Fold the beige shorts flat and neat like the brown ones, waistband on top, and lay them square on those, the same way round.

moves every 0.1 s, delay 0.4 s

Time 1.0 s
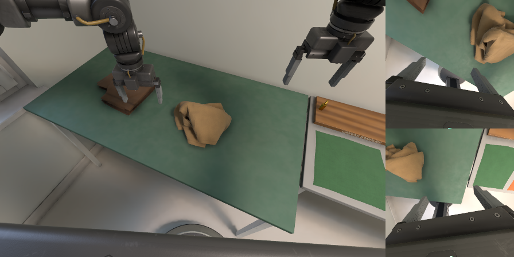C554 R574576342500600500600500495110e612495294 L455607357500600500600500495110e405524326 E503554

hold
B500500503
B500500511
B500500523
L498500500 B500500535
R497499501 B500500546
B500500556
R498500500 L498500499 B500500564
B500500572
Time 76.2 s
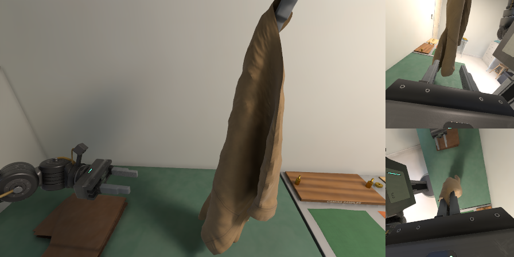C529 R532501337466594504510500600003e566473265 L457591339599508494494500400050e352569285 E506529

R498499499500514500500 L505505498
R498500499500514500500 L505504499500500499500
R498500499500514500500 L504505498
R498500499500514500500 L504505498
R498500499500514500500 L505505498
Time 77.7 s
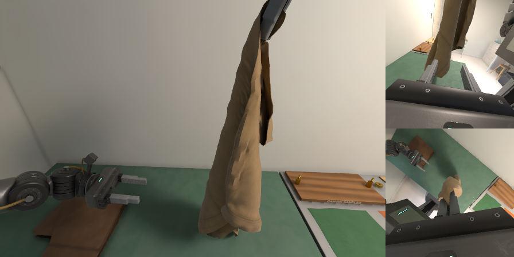C529 R529502336476594524571500570003e562471259 L463598337600507494494500400056e355572289 E506529

R498499499500514500500 L505505499
R498499499500514500500 L505505499500500499500
R498500499500514500500 L504505499
R498501499500514500500 L504505498
R498501499500514500500 L504505498500500500503
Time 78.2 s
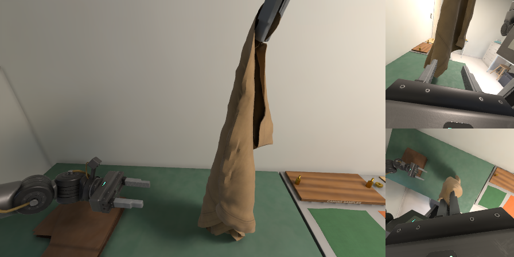C529 R528502336482594529585500553003e559470258 L465601336600507494494500400059e356573290 E506529

R498502499500514500500 L505505498
R499504499500513500500e495500498 L505505499
R498506499500511500500e500499498 L505505499
R499507499500508500500e501499498 L504504498
R499509499500507500500 L505504498499500499500
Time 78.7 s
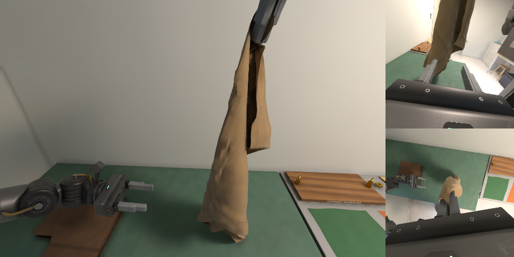C529 R527503336490594532595500531003e554471258 L468603336600506494494500400059e357575291 E506529

R498510498500506500500 L505505498
R498511498499506500500 L505505499
R498512499499506500500 L504505499500499500503
R498513499499506500500 L504505499
R498513498499506500500 L504505498
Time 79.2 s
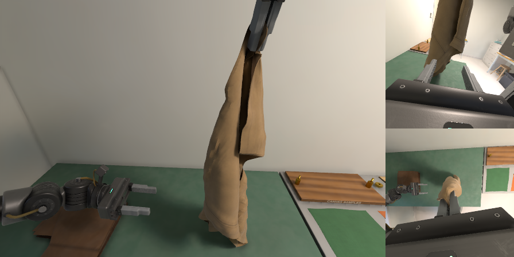C529 R526507336497594533599500512003e554471258 L470606335600505494494499400062e359577293 E506529

R498511498499505500500 L504504498
R498509498500505500500 L504503498500500499500
R499507499500504500500e503499499 L503503499
R499507499500503500500e502499497 L502503499
R500504499500503500500e501499499 L502502499
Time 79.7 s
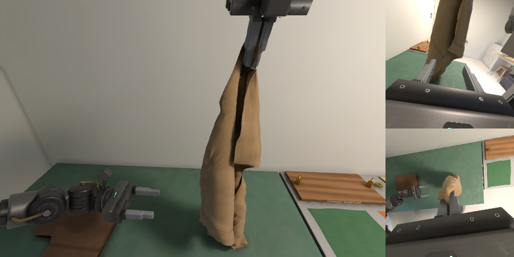C529 R525514335500595531600499501003e556472261 L472609334600505495495499400065e360579293 E506529

R499503499e501500501
Re500500501 L501500500
hold
hold
hold
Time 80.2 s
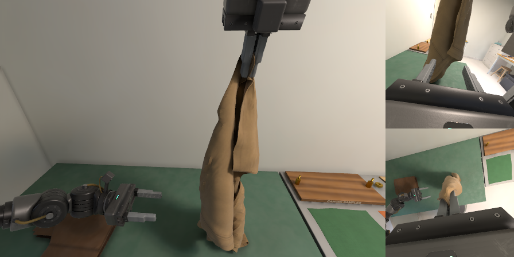C529 R524518335502595531600499495003e557472261 L474610334600504495495499400065e361580294 E506529

hold
hold
R501499499
hold
hold
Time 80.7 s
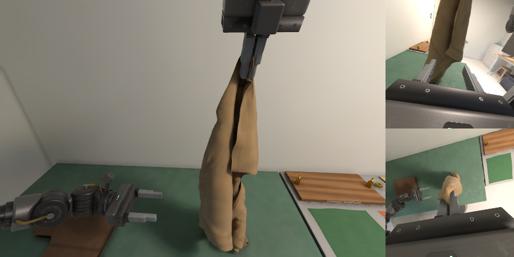C529 R524518335502595531600499495003e557472261 L474610334600504495495499400065e361580294 E506529

hold
hold
hold
hold
hold
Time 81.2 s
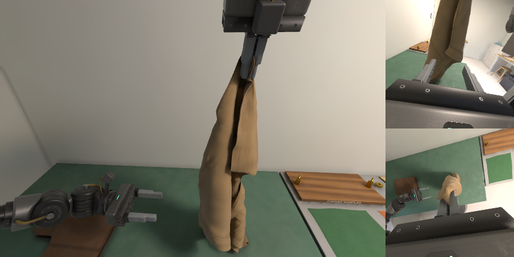C529 R524518335502595531600499495003e557472261 L474610334600504495495499400065e361580294 E506529

hold
hold
hold
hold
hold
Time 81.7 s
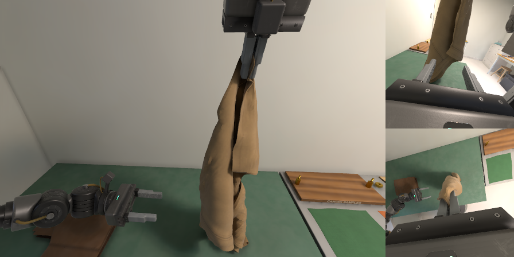C529 R524518335502595531600499495003e557472261 L474610334600504495495499400065e361580294 E506529

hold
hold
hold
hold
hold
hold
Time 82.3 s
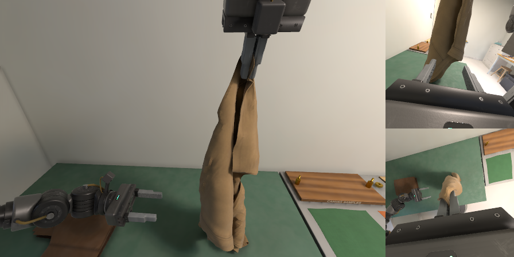C529 R524518335502595531600499495003e557472261 L474610334600504495495499400065e361580294 E506529

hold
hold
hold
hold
L502500500501502500500
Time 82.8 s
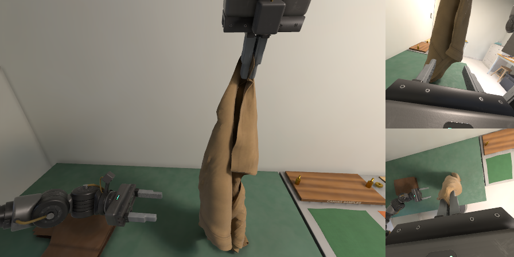C529 R524518335502595531600499495003e557472261 L474610334600504495495499400065e361580294 E506529

L503500501501504501500
L505499502501506501500
L506499503501507501500
L509499503501509502500
L510499505501510502497
L512499505502513503500
L513500506502514503500
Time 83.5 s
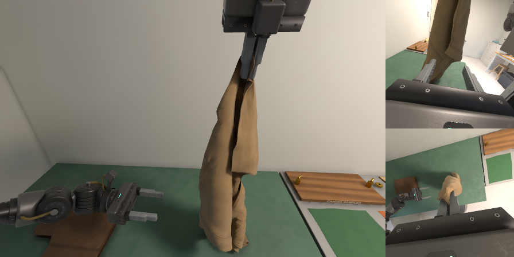C529 R524518335502595531600499495003e557472261 L475610335599505490490500400065e362580296 E506529

L514499506502515503500
L514499506502515503496
L514499506502516503500
L514499506502515503500
L514499506502515503500
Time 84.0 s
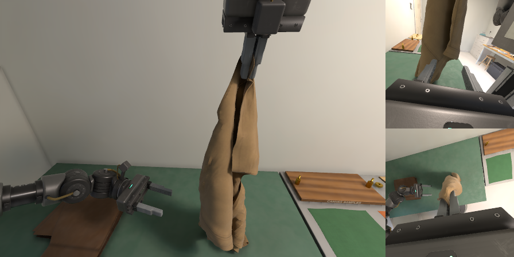C529 R524518335502595531600499495003e557472261 L481610337594509468468502405062e375577310 E506529

L514499506502515503496
L514499506502515503500
L514499506502515503500
L514499506502515503500
L514499506502515503497
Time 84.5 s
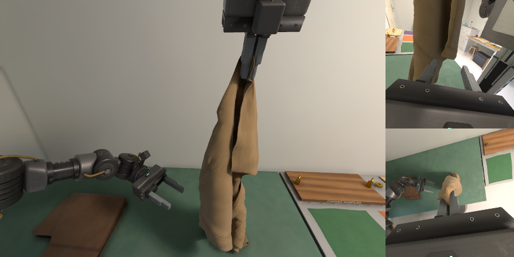C529 R524518335502595531600499495003e557472261 L487610340583514447446503416058e390571321 E506529

L512498506502514503500
L511499505502512503500
L509499504501510502500
L507500502501508502500
L505500501501506501500
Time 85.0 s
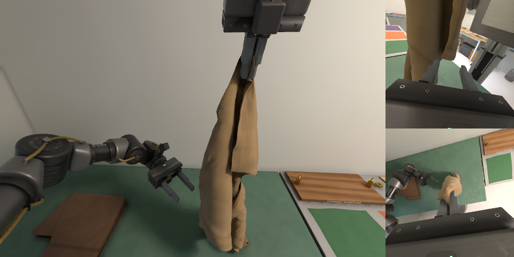C529 R524518335502595531600499495003e557472261 L494609344563521425423502436051e419563331 E506529

L504499501501505501500
hold
L501500500
hold
hold
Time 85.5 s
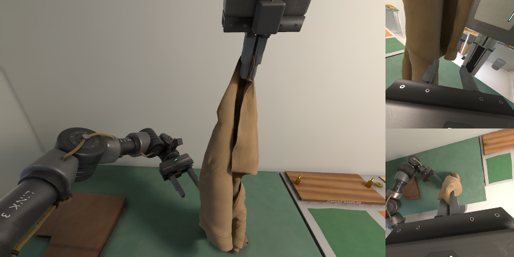C529 R524518335502595531600499495003e557472261 L498609346551524417415501448051e433563332 E506529

hold
hold
hold
hold
hold
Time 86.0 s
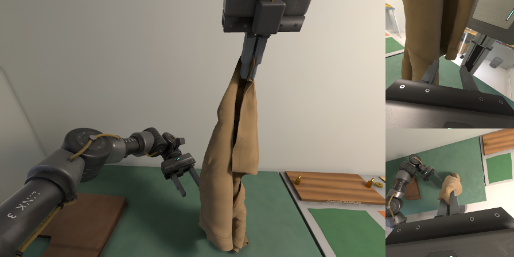C529 R524518335502595531600499495003e557472261 L499609346549525416414500449051e434563332 E506529

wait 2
L501500497
L502501495
L503502492
L504503489
L506504486
L507504483
L508504482
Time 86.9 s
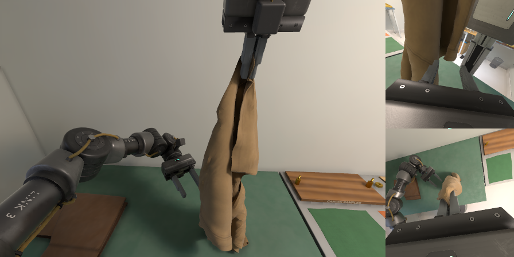C529 R524518335502595531600499495003e557472261 L499609345549525416414500449051e433562332 E506529

L508505483
L508505484
L509505484
L508504485
L507503488
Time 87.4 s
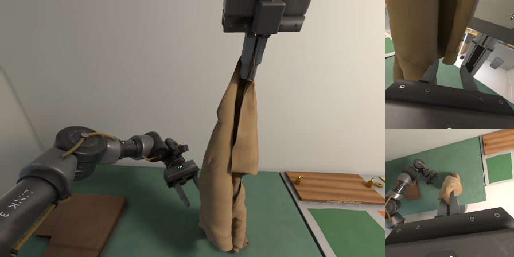C529 R524518335502595531600499495003e557472261 L502612337549525416414500449051e429562332 E506529

L505502491
L504502494
L502501497
hold
hold
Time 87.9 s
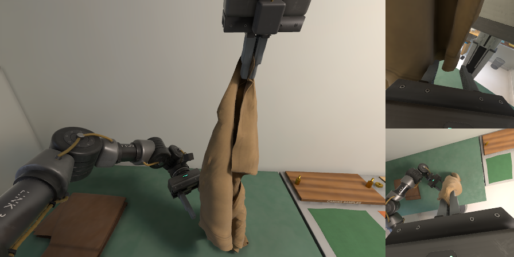C529 R524518335502595531600499495003e557472261 L506614330549525416414500449051e428562332 E506529

L500500499500500500484
hold
hold
hold
L500499500500500500483
hold
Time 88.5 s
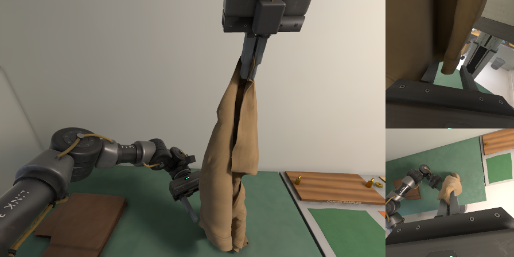C529 R524518335502595531600499495003e557472261 L507614329549525416414500449051e428562332 E506529

hold
hold
hold
hold
hold
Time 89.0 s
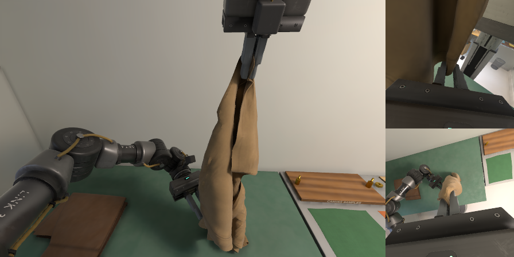C529 R524518335502595531600499495003e557472261 L507614329549525416414500449018e428562332 E506529

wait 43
L500500500500500500491
L500500500500500500491
L500500499500500500491
L500500499500500500495
L500500500500500500495
L500500500500500500495
